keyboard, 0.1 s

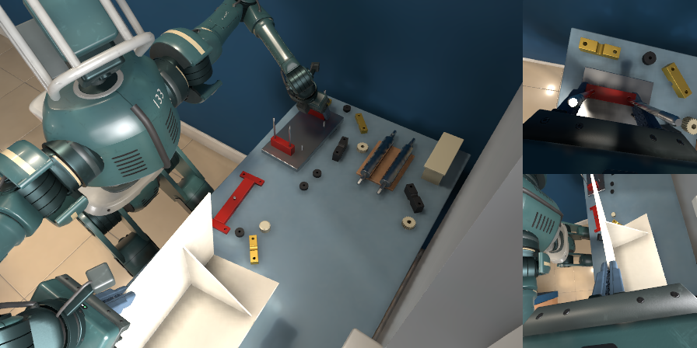R -240 557 205, 19 81 56, 82 18 -54, 3. L 113 913 936, 27 90 34, 79 0 -62, 75. Base. Camera 950, -5 80 60, 100 7 0

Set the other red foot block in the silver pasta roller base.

R> z2 L> f2 x10
